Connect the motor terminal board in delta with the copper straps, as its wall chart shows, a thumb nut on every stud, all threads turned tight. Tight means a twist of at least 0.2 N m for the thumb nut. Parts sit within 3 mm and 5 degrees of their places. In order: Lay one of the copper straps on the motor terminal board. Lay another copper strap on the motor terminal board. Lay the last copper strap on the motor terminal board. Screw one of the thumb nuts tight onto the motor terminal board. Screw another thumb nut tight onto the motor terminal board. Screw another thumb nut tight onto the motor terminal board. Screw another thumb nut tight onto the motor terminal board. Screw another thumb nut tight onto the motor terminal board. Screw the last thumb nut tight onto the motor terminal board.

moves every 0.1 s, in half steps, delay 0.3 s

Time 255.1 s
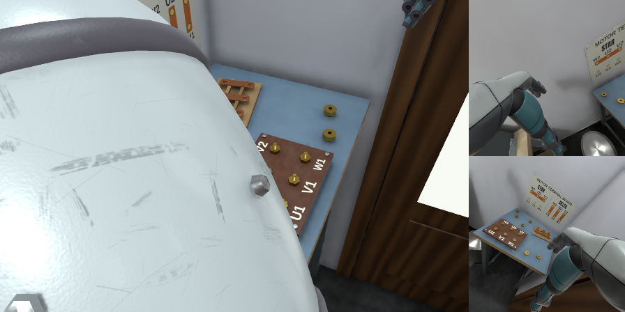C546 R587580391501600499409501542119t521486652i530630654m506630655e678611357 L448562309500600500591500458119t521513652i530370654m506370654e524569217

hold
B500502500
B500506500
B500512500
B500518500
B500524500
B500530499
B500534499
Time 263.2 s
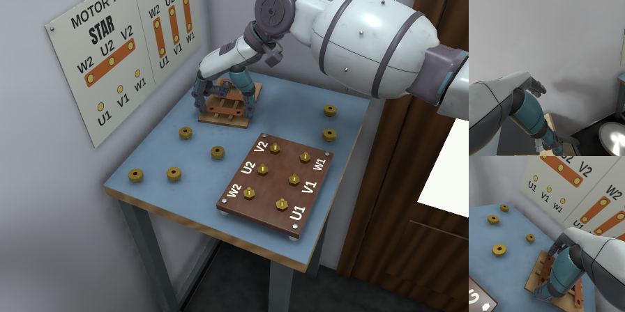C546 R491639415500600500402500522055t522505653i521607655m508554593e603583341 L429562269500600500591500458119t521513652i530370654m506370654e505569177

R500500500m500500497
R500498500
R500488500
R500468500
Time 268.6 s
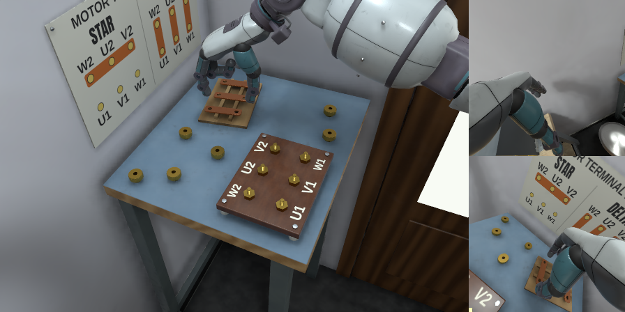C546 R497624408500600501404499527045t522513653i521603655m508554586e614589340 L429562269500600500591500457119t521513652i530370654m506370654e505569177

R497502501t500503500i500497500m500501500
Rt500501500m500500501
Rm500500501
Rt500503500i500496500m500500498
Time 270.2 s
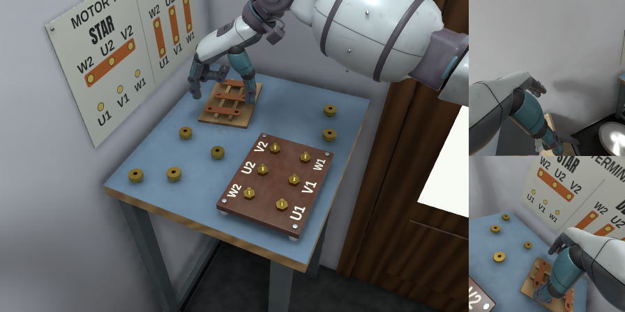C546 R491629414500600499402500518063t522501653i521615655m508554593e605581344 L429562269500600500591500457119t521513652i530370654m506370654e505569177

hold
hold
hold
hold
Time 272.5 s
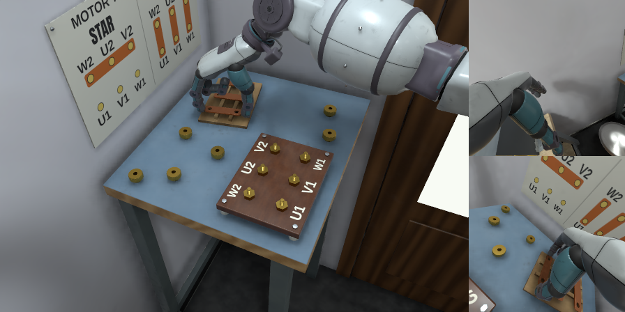C546 R490639415500600500402500520052t522508653i522607655m508555586e603581343 L429562269500600500591500457119t521513652i530370654m506370654e505569177

R508450491500502500500
R522438474500506500500
R542448453500508500500
R557468437500512500500
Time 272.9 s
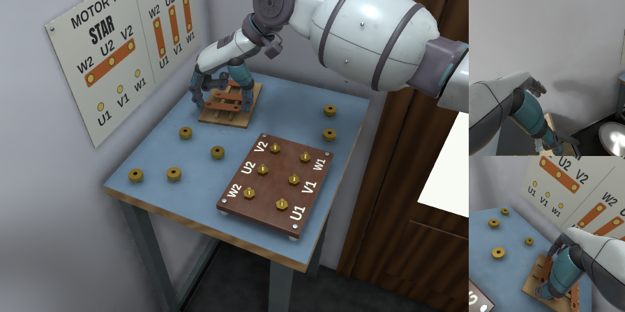C546 R490633415500600500402500520052t522509653i522608655m509555585e605582343 L429562269500600500591500457119t521513652i530370654m506370654e505569177

R568490427498512499500
R571500422498512499500e580562456
R570502421498512499500
R568504420498514499500
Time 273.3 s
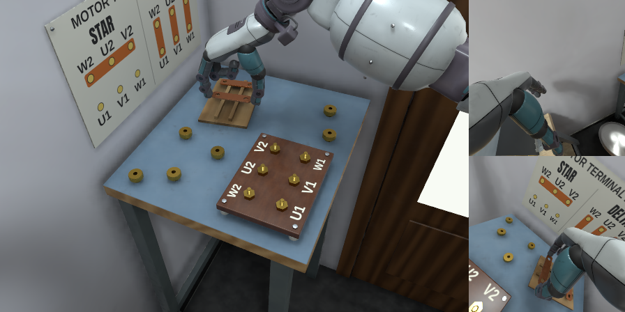C546 R499624405499600501404499526052t522509653i522608655m509555585e620592339 L429562269500600500590500457119t521513652i530370654m506370654e505569177

R567506424498514499500
R566510426497512498500
R555518440497510498500
R536526459
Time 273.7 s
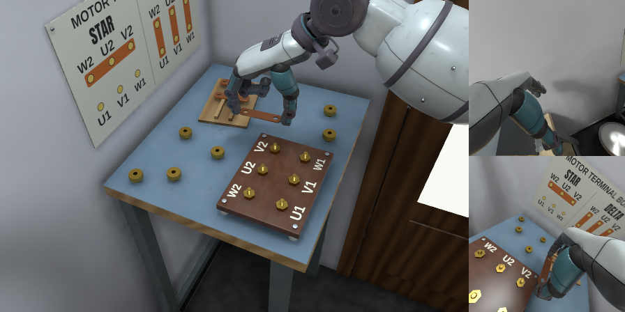C546 R513624389499600501406499535052t522509653i522608655m509555585e635603329 L429562269500600500591500457119t521513652i530370654m506370654e505569177

R517524480498504499500
R506514494
R501504498
hold
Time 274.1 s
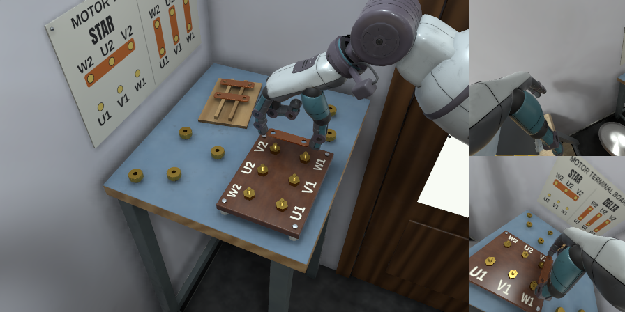C546 R523628379499600500409499541052t522509653i522608655m509555585e644608322 L429562269500600500591500457119t521513652i530370654m506370654e505569177

hold
hold
hold
hold
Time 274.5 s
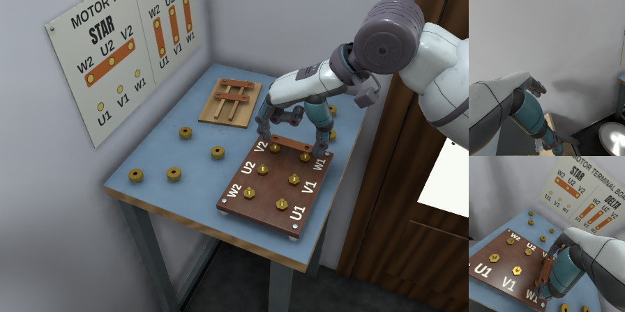C546 R524629378500600500409500542052t522509653i522608655m509555585e645608322 L429562269500600500591500457119t521513652i530370654m506370654e505569177

R500502500500502500500
R501506498500504500500
R502508497500504500500
R502508497
R500506500
R499506502
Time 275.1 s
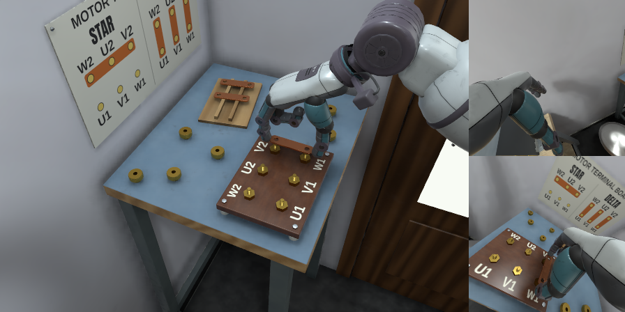C546 R524630378500600499410500543052t522509653i522608655m509555585e645609321 L429562269500600500591500457119t521513652i530370654m506370654e505569177

R498504503
R499504502
R499508502
R500512500
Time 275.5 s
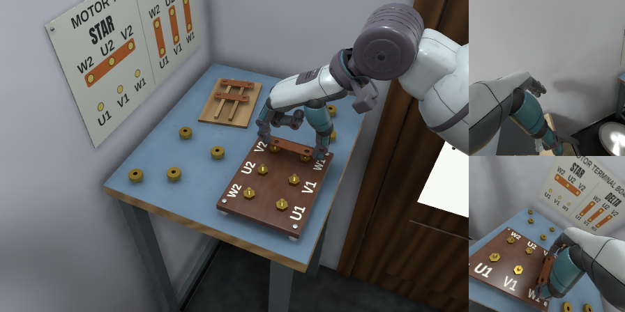C546 R524631378500600500410500543052t522509653i522608655m509555585e645609321 L429562269500600500591500457119t521513652i530370654m506370654e505569177

R501514498
R501512498
R500508500
hold
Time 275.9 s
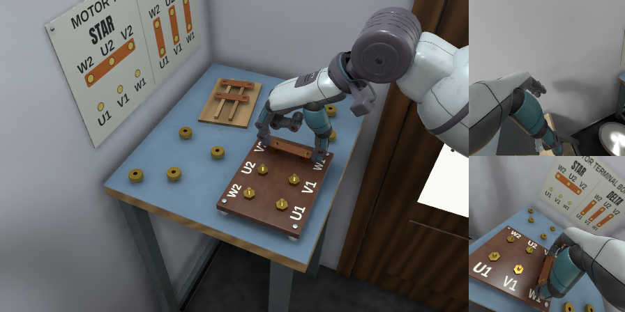C546 R523633378500600500410500543052t522509653i522608655m509555585e645609320 L429562269500600500591500457119t521513652i530370654m506370654e505569177

hold
hold
hold
Rt501502500i500497500
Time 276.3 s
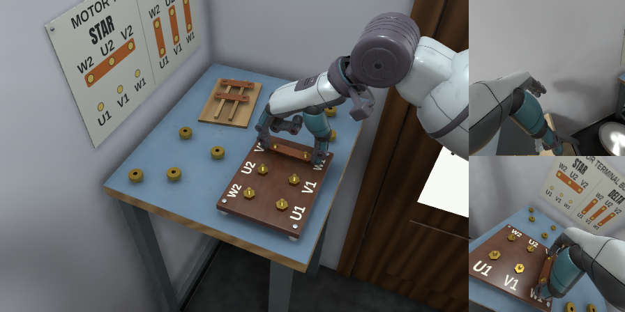C546 R523634378500600500410500543052t522509653i522608655m509555585e645609320 L429562269500600500591500457119t521513652i530370654m506370654e505569177

R500500500t500501500i500499500
Rt500499500i500501500
hold
Rt500499500i500501500
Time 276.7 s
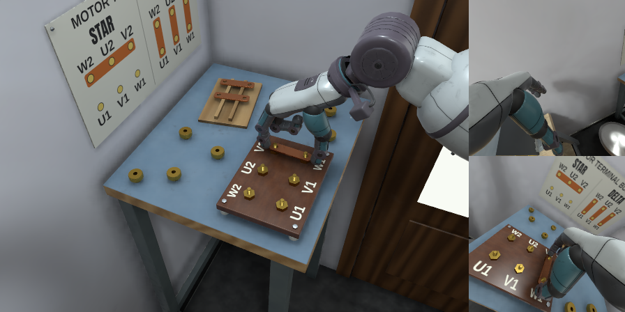C546 R523634378500600500410500543052t522508653i521608654m509555585e645609320 L429562269500600500591500457119t521513652i530370654m506370654e505569177

Rt500499500i500501500
Rt500497500i500503500
Rt500493500i500506500m500500502
Rt500493500i500506500m500500505
Rm500500506
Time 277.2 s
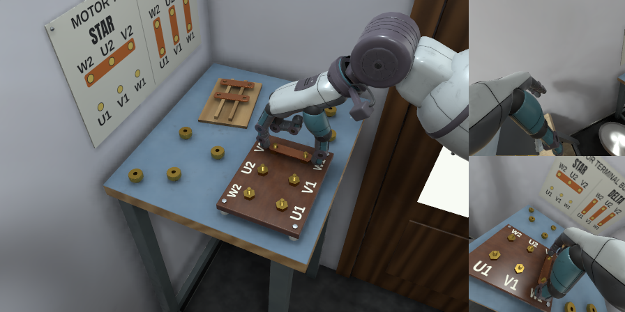C546 R523634378500600500410500543055t522507653i521610654m509555585e645609320 L429562269500600500591500457119t521513652i530370654m506370654e505569177

hold
Rm500500503
hold
hold
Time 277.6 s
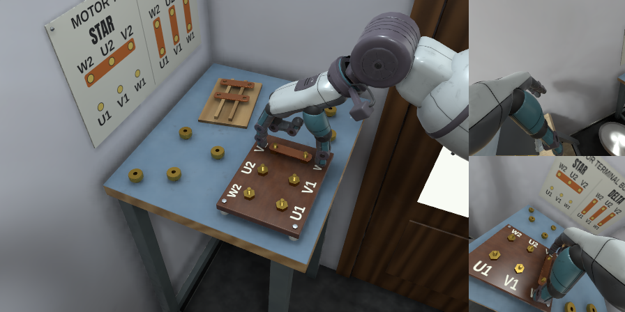C546 R523634378500600500410500543065t522500653i521616655m508555593e645609320 L429562269500600500591500457119t521513652i530370654m506370654e505569177

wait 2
R500496500t500501500i500499500
R499478502
R494458510
R478448538500496500500
R462456566500492500500e446466551
R450474589500488500500e435458558
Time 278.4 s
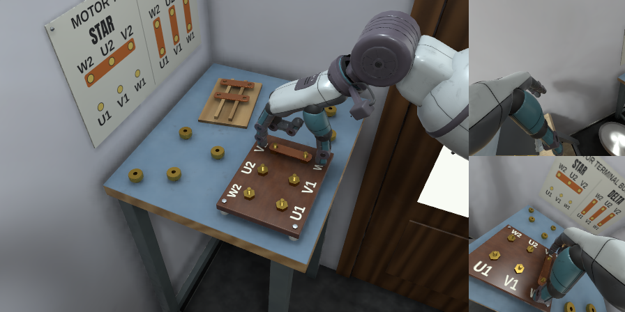C546 R523631378500600500410500543064t522500653i521615655m508555593e644608322 L429562269500600500591500457119t521513652i530370654m506370654e505569177

R445492598500488500500
R444498599500488500500
R444496599502488501500
R444496599502488501500
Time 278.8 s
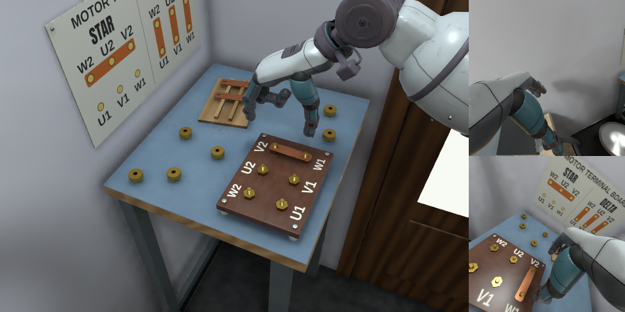C546 R515624392500600500407500538064t522500653i521615655m508555593e632600333 L429562269500600500591500457119t521513652i530370654m506370654e505569177

R444500599502490501500
R445508598502490501500
R448516588503490502500
R463528564503492502500
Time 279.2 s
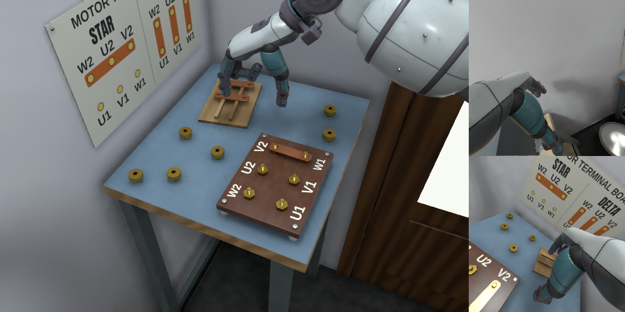C546 R504624412501600499404501530064t522500653i521615655m508555593e616587344 L429562269500600500591500458119t521513652i530370654m506370654e505569177

R479532536
R493524515
R498510503502500501500
hold
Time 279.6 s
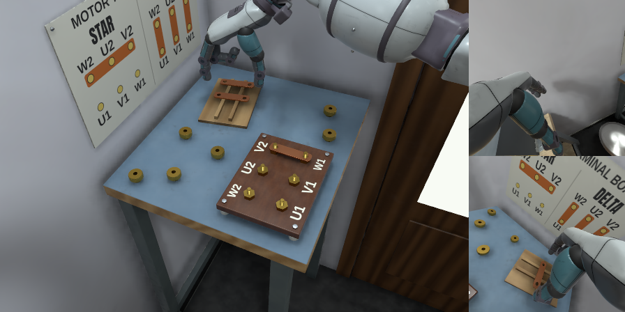C546 R495628428501600499403501523064t522500653i521615655m508555593e602573349 L429562269500600500591500457119t521513652i530370654m506370654e505569177

hold
hold
hold
hold
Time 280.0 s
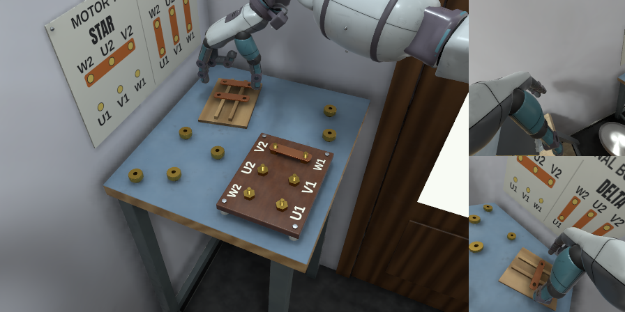C546 R494630429500600500403500523064t522500653i521615655m508555593e602573349 L429562269500600500591500457119t521513652i530370654m506370654e505569177

hold
hold
R502510497
R503522492
R503534492500498500500
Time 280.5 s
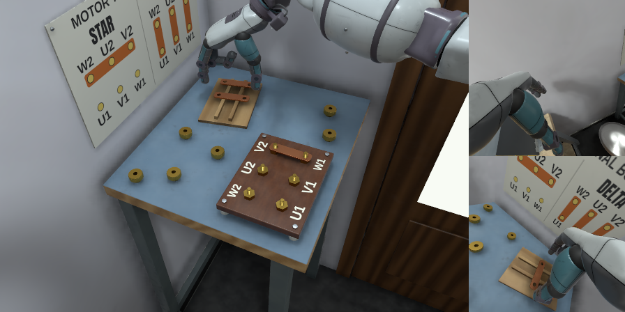C546 R494630428500600500403500523064t522500653i521615655m508555593e602573349 L429562269500600500591500457119t521513652i530370654m506370654e505569177

R500536496t500502500i500498500
R500530500t500506500i500494500
R501522498t500509500i500491500
R500510500t500510500i500490500
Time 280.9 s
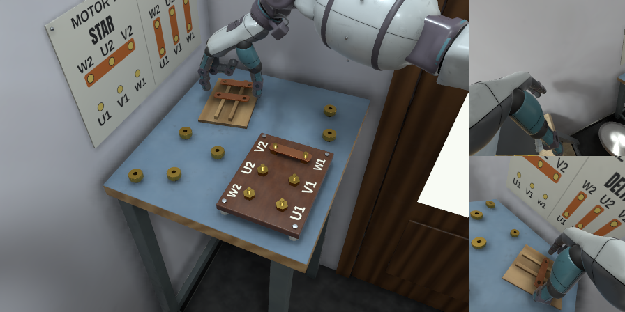C546 R495636427500600500403500522063t522501653i521615655m508555593e602575348 L429562269500600500591500457119t521513652i530370654m506370654e505569177

Rt500511500i500490500
Rt499501500i500498500
Rt500502500i501497500m500500497
Rm500499496
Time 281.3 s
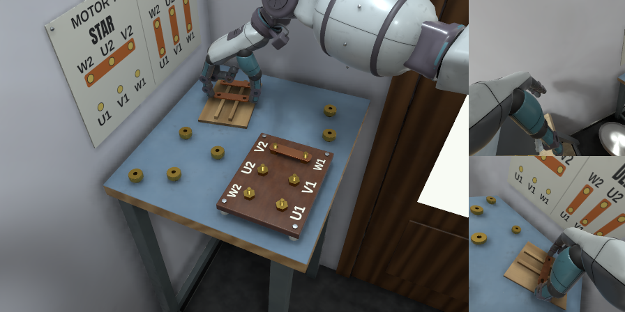C546 R495639427500600500403500522052t522509653i521607654m508555593e602575348 L429562269500600500591500457119t521513652i530370654m506370654e505569177

Rm500500496
Rm500500496
R500500500
R500498500
R500494500
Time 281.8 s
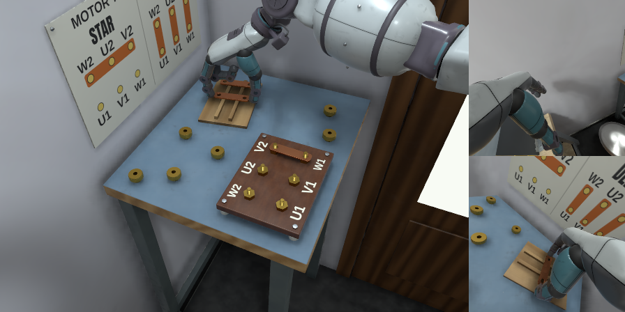C546 R495639427500600500403500522052t522508653i522607654m509554589e602575348 L429562269500600500591500457119t521513652i530370654m506370654e505569177

R500490500
R500478500
R500462500
R505448484500502500500
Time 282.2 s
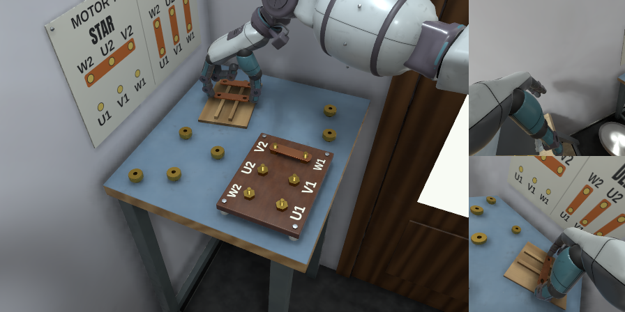C546 R495638427500600500403500522052t522508653i522607654m509554586e602575348 L429562269500600500591500457119t521513652i530370654m506370654e505569177

R514438459500504500500
R526450429500506500500t501505500i500495500m500500499
R534470410500508500500
R538494396498510499500e566574452
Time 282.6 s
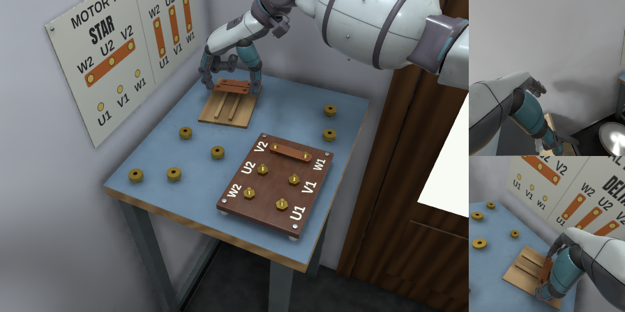C546 R495630425500600500403500523052t522508653i522607654m509554586e607578348 L429562269500600500591500457119t521513652i530370654m506370654e505569177

R537502393498510499500
R536502392498508499500
R536502392498508499500
R537504393497508498500
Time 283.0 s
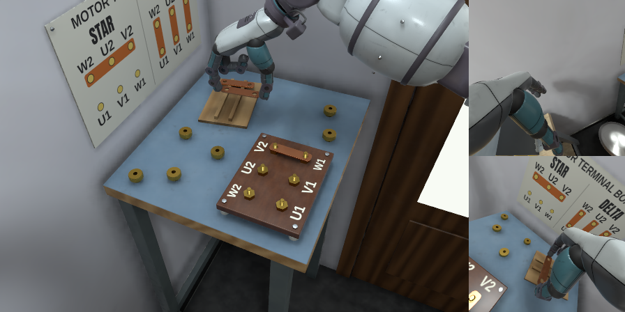C546 R502624407500600501404499529052t522508653i522606654m509554586e621593339 L429562269500600500590500457119t521513652i530370654m506370654e505569177

R537504393497510498500
R536504395498510499500
R535510397498508499500
R530516412498506499500e535536442
